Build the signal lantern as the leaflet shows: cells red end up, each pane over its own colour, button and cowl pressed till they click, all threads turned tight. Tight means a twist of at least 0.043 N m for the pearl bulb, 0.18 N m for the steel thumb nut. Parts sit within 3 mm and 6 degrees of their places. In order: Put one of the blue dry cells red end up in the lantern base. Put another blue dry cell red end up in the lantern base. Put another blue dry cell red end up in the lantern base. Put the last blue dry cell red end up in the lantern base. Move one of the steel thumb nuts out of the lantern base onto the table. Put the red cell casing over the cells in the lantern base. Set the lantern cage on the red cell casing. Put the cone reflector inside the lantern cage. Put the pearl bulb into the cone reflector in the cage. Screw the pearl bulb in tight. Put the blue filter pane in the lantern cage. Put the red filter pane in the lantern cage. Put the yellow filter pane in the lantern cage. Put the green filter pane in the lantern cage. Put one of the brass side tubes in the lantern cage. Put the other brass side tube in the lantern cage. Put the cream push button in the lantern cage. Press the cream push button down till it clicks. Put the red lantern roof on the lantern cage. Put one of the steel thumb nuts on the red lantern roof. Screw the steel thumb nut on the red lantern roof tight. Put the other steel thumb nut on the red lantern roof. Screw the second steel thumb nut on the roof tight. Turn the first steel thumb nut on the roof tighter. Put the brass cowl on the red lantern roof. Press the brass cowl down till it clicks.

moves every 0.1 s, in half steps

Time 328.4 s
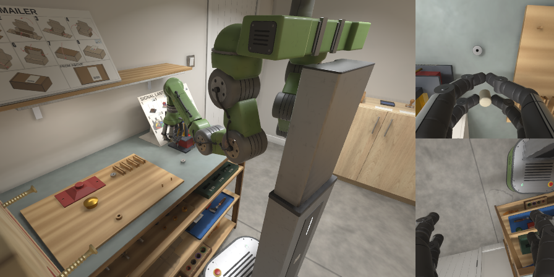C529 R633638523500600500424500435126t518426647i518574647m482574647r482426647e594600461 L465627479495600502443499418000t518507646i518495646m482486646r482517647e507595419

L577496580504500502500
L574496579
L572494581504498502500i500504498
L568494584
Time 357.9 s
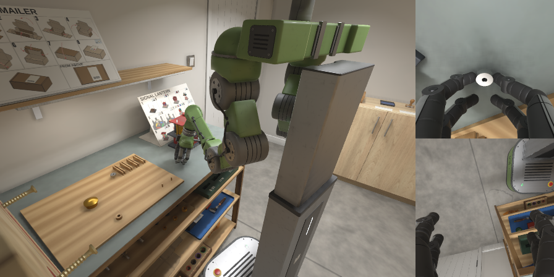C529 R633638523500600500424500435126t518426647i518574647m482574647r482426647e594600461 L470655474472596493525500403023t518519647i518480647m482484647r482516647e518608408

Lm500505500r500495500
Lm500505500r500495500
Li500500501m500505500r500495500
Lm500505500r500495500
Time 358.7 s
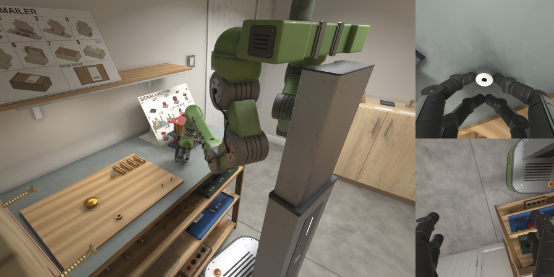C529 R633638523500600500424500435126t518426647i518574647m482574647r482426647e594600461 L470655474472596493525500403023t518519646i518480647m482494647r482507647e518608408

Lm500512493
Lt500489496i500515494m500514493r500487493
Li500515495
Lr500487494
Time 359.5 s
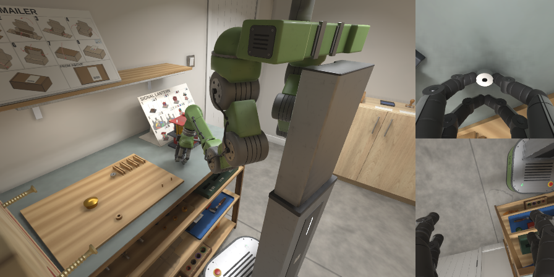C529 R633638523500600500424500435126t518426647i518574647m482574647r482426647e594600461 L471654474472596493525500403020t518517646i518482647m482495646r482505646e518607408

L506474505500496500500i500518493m500516492r500485492
L515468516500492500500t500488495r500484492
L530458535500484500500i500519493
L542450551500476500500
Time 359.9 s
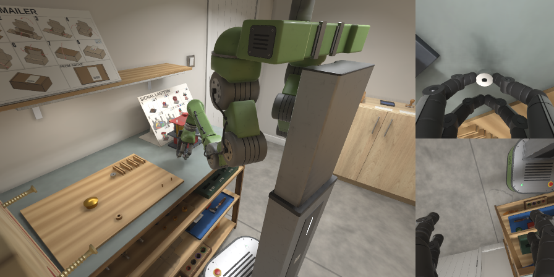C529 R633638523500600500424500435126t518426647i518574647m482574647r482426647e594600461 L474648477472596491530500405019t518517646i518482647m482495646r482505646e517605412

L550444565500470500500t500487495m500517491r500483491
L552440571502468499500i500520492m500518491r500482491
L551438572500466497500
L546436573502466496500
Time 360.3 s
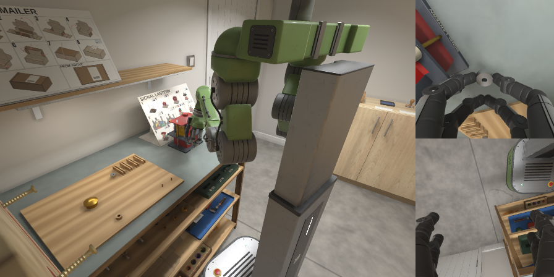C529 R633638523500600500424500435126t518426647i518574647m482574647r482426647e594600461 L484636491475596485551500414019t518517646i518482647m482495646r482505646e515596427

L542434571503468498500
L537430570505468496500
L531428570505468494500
L521430570507468492500
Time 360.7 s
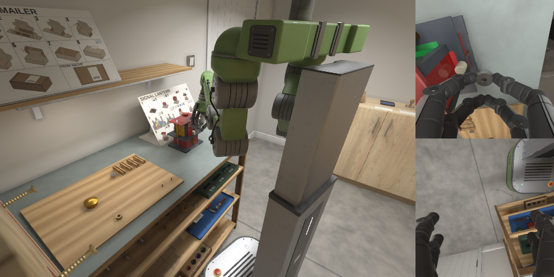C529 R633638523500600500424500435126t518426647i518574647m482574647r482426647e594600461 L492623506482597482570500428019t518517646i518482647m482495646r482505646e514580443

L505440569508470494500
L485450569508470494500
L465458572508468497500
L449460572504466499500
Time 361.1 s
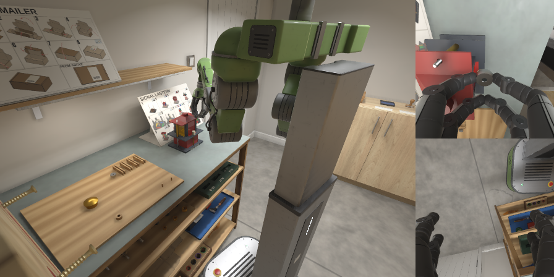C529 R633638523500600500424500435126t518426647i518574647m482574647r482426647e594600461 L491612522489598483584500446019t518517646i518482647m482495646r482505646e510568458

L449462562495466504500
L455466547488470507500
L472486526488478507500
L485506509494488505500
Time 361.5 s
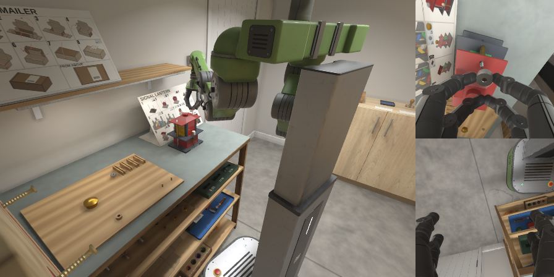C529 R633638524500600500424500435126t518426647i518574647m482574647r482426647e594600461 L483605532491596474594499465019t518517646i518482647m482495646r482505646e505556474

L493512498
L496506495
hold
hold
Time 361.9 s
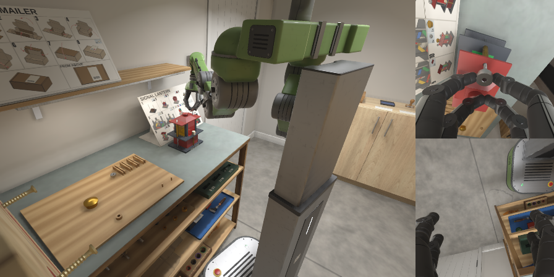C529 R633638523500600500424500435126t518426647i518574647m482574647r482426647e594600461 L482607533490596473594500467019t518517646i518482647m482495646r482505646e504557475

hold
hold
hold
L501498494
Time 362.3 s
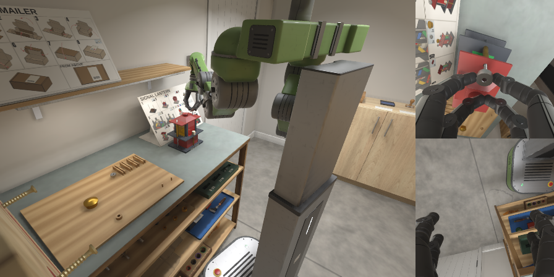C529 R633638524500600500424500435126t518426647i518574647m482574647r482426647e594600461 L482607533490596473594500467019t518517646i518482647m482495646r482505646e504557475

hold
hold
hold
L499500496
L500504497
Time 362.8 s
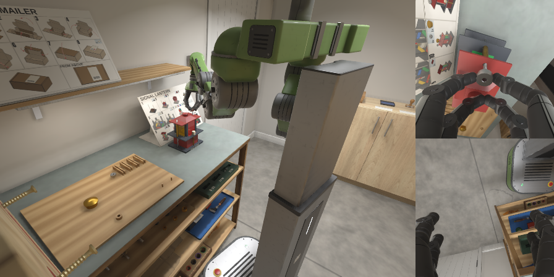C529 R633638523500600500424500435126t518426647i518574647m482574647r482426647e594600461 L482607533490596473594500467019t518517646i518482647m482495646r482505646e504557474

L500508497
L502510496
L501508494t500486494
L499508496
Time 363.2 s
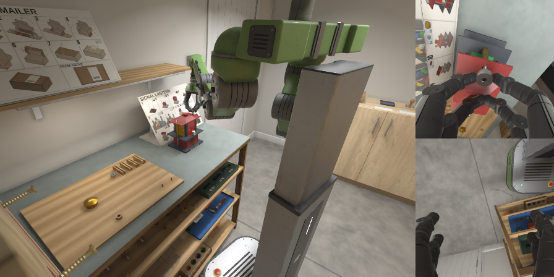C529 R633638523500600500424500435126t518426647i518574647m482574647r482426647e594600461 L482610533490596473594500467019t518517646i518482647m482495646r482505646e504559474

L499508496
L500510497
L500510497
L500510497
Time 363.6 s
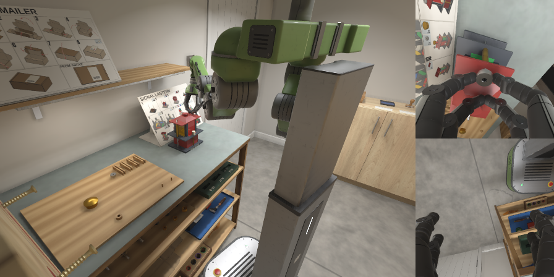C529 R633638523500600500424500435126t518426647i518574647m482574647r482426647e594600461 L482612533490596473594500467019t518517646i518482647m482495646r482505646e504561474

hold
L499502496
hold
hold
L499498498500504500500
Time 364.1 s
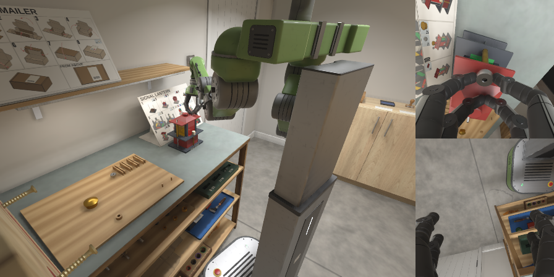C529 R633638523500600500424500435126t518426647i518574647m482574647r482426647e594600461 L482613532490596473594500466019t518517646i518482647m482495646r482505646e504562474

L498498497500510500500
L498498497500522500500
L496500498500540500500
L494500502500574500500
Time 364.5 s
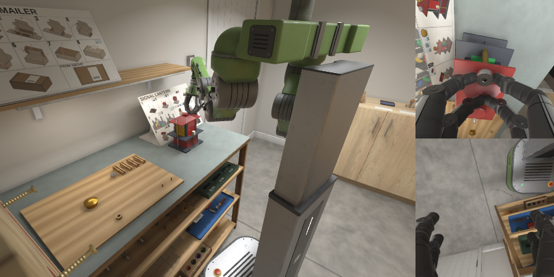C529 R633638523500600500424500435126t518426647i518574647m482574647r482426647e594600461 L481613533486596475588500452019t519517646i518482646m482495646r482505646e506563473

L492500503500604500500e520526470
L492500506500618500500e519532460
Re500500500 L493500508500622500500e516536455
Re500504500 L497500510500622500500e509538453
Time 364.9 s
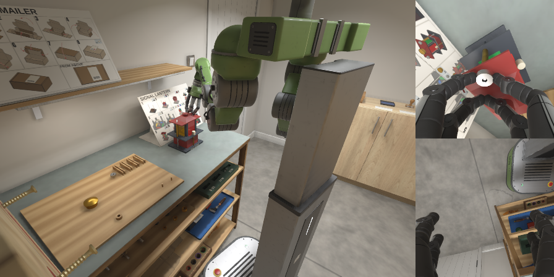C529 R633638523500600500424500435126t518426647i518574647m482574647r482426647e594600461 L479613535472596492528500404019t519517646i518482646m482495646r482505646e509570465

L500500510500622500500
L502498509500622500500
L506498508500622500500
L508500507500622500500
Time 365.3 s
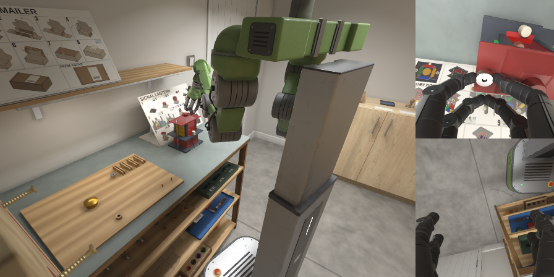C529 R633638523500600500424500435126t518426647i518574647m482574647r482426647e594600461 L480613538476596516445500417019t519517646i518482646m482495646r482505646e509577456

L509500505500622500500
L511498501500622500500
L512498499500622500500
L513498497500622500500
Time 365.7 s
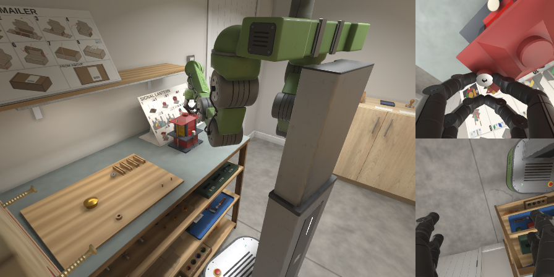C529 R633638524500600500424500435126t518426647i518574647m482574647r482426647e594600461 L482613540497596529401500488019t518517646i518482646m482495646r482505646e505578452

L514500495500622500500
L511500491500622500500i501519493
L509498488500622500500e470464533
L507498487500622500500e472470542
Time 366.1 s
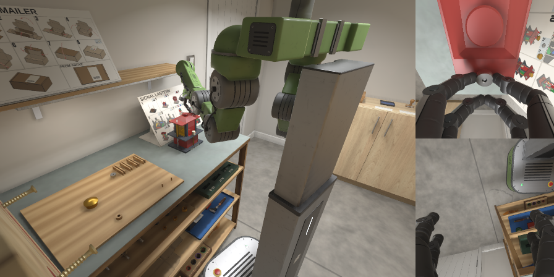C529 R633638523500600500424500435126t518426647i518574647m482574647r482426647e594600461 L486613539520596521427500568019t519517646i518482647m482495646r482505646e500571455

L506500485500618500500e475470547
L505498486500598500500e483472541
L501498489500572500500e490480533
L501498492500540500500e495490519
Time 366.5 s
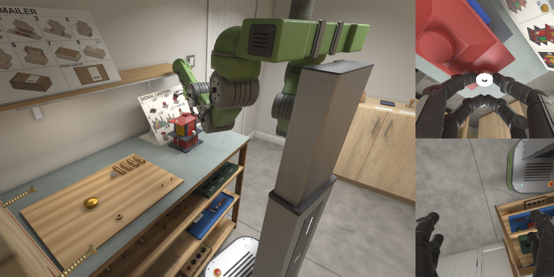C529 R633638524500600500424500435126t518426647i518574647m482574647r482426647e594600461 L487613537529596503487500599019t519517646i518482647m482495646r482505646e496566463

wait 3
Lt500493497i500510497m500509496r500491496
Lt500499500i500500501m500501500r500499500
Lt500501500i500499500m500499500r500501500
L499500496t500501500i500498500m500499500r500501500
Lt500502499i500498499m500498499r500502499
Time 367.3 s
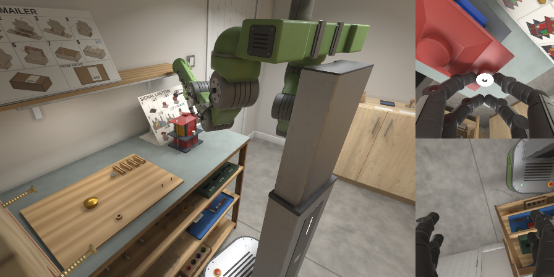C529 R633638523500600500424500435126t518426647i518574647m482574647r482426647e594600461 L487613536529596501494500600023t519519647i518480647m482493646r482507647e496565464

L500498497500496500500t500502499i500497499m500498499r500502499
L499496498500484500500t500508500i500493500m500488500r500512500
L500492500500466500500i500495500m500485501r500515501
L497492502500434500500t500504501i500499500
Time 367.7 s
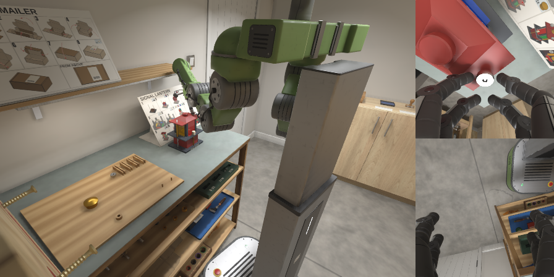C529 R633638524500600500424500435126t518426647i518574647m482574647r482426647e594600462 L487613537529596505482501598034t519525646i518475647m482484646r482516646e496568463

L496494505501406502500t500499500
L494498505500390500500t500497500m500497500r500503500
L494498505500386500500
L491498505500386500500m500499500
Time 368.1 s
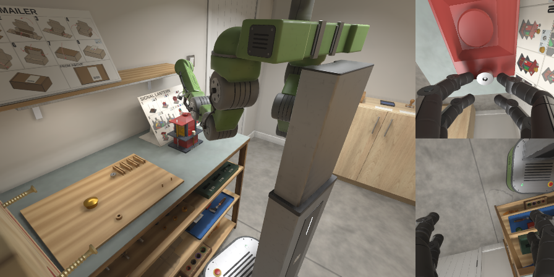C529 R633638523500600500424500435126t518426647i518574647m482574647r482426647e594600462 L485612539518596522421500562032t519524646i518476647m482477647r482523647e499581458

L490500503500388500500
L490500500500388500500
L489498499500388500500
L488498494500386500500
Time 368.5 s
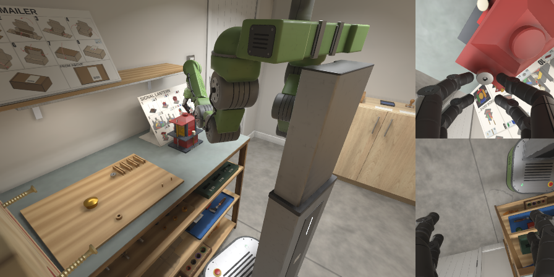C529 R633638523500600500424500435126t518426647i518574647m482574647r482426647e594600462 L483612540496596528401500487032t519524646i518476647m482477647r482523647e504588456

L490498493500386500500
L493498490500388500500
L491500489500388500500
L493500488500388500500
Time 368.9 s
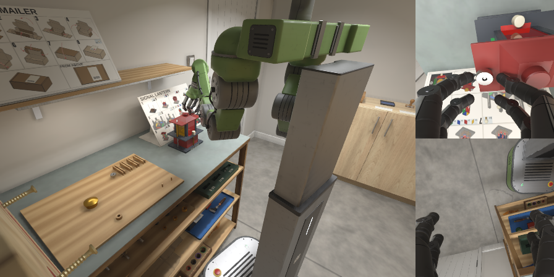C529 R633638523500600500424500435126t518426647i518574647m482574647r482426647e594600462 L480612538477596517441500420032t519524646i518476647m482477647r482523647e508587460

L496498488500388500500
L497498487501388502500
L499498486501388502500
L503498485500388500500
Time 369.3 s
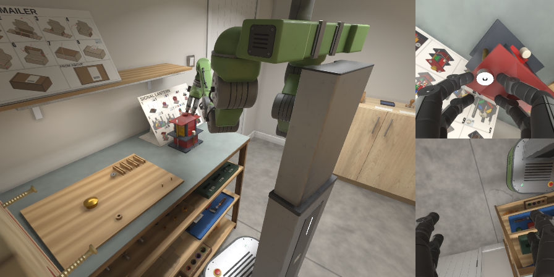C529 R633638524500600500424500435126t518426647i518574647m482574647r482426647e594600461 L479612536471596495516500401032t519524646i518476647m482477647r482523647e509580467

L505496486500388500500
L506498485500388500500
Re501502502 L507498487500392500500e480418523
L507502490500410500500e479448519
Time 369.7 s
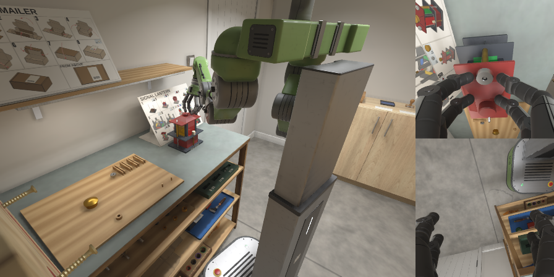C529 R633638523500600500424500435126t518426647i518574647m482574647r482426647e594600461 L481612533483596476581500442032t519524646i518476647m482477647r482523647e506565473

L505504494500434500500e483476513
L504506495500464500500e490498507
L502498496502486499500
hold
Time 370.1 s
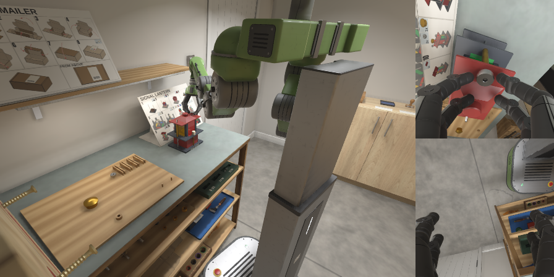C529 R633638524500600500424500435126t518426647i518574647m482574647r482426647e594601462 L482613532491595472595500470032t519524646i518476647m482477647r482523647e504562475

hold
L501500494501502502500t500498500i500503500m500503500r500497500
Lt500496500i500505500m500505500r500495500
L498502494t500496500r500495500
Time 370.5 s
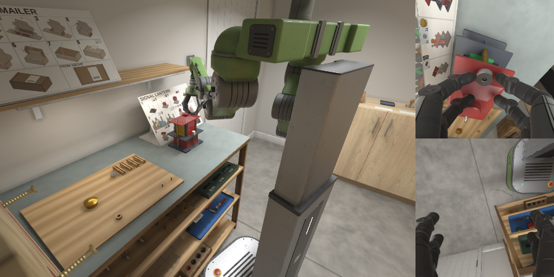C529 R633638523500600500424500435126t518426647i518574647m482574647r482426647e594601462 L482613532491596472595500470028t519522646i518478647m482479646r482521647e504562474

L498500494502502499500t500496500i500505500m500505500r500495500
L499500496502506499500t500496500i500505500m500505500r500496500
L499500496500510500500t500498499i500504498m500503499r500496498
L498500497500522500500t500493498i500511496m500509497r500490496
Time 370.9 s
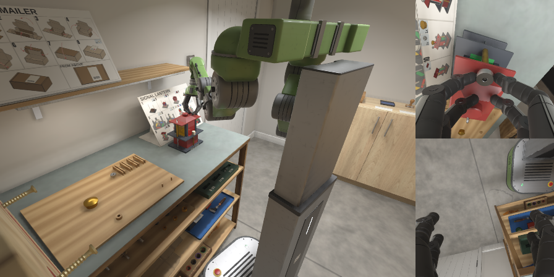C529 R633638523500600500424500435126t518426647i518574647m482574647r482426647e594601462 L482613532490596473594500466022t519519647i518481647m482484646r482516646e504563474

L496500498500540500500t500493497m500508496
L494498502500574500500t500495498i500508497m500504498r500496498
Re501502502 L492498503500604500500t500494498i500509497m500502499r500498500e522524470
L492498506500620500500t500493498i500510497m500501500r500499500e522534460
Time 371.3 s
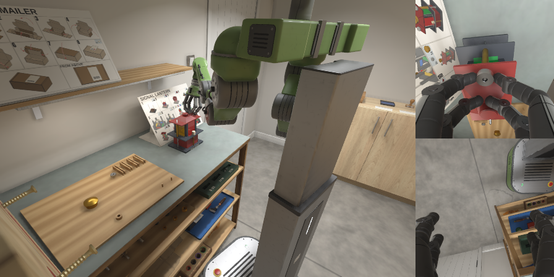C529 R633638524500600500424500435126t518426647i518574647m482574647r482426647e594601462 L480613533479596480568500426021t519519646i518482646m482491643r482509643e507567470

Re501504502 L496498508500622500500t500492497i500513496m500503499r500497499e517536454
L499498508500624500500t500491497i500515495m500505499r500495498e512540453
L500498510500624500500t500490497i500518494m500506498r500494498
L505498509500624500500t500489496i500520492m500507497r500493497
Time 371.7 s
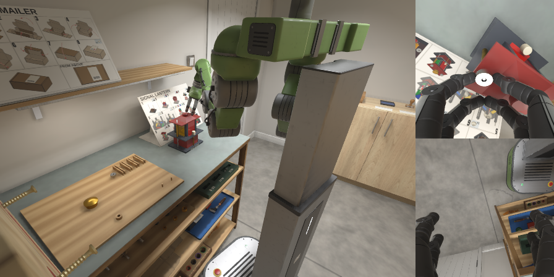C529 R633638524500600500424500435126t518426647i518574647m482574647r482426647e594601462 L479613537471596504487500401020t519517646i518481647m482493643r482506643e510575461

L507498510500622500500t500488495i500522491m500508496r500492496
L509498505500622500500r500492496
L511498504500622500500
L513498500500624500500i500520492
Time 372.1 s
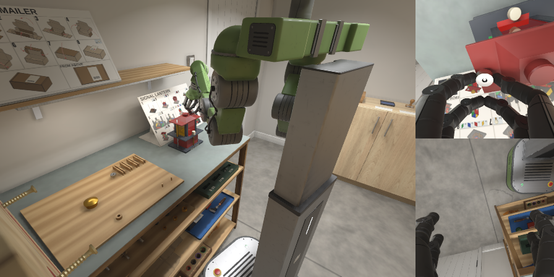C529 R633638524500600500424500435126t518426647i518574647m482574647r482426647e594601462 L481613540484596524416499446020t519518646i518482646m482494642r482506642e508579453

L513498497499624498500
L514498495499624498500
L514498492499622498500
L511498489500622497500
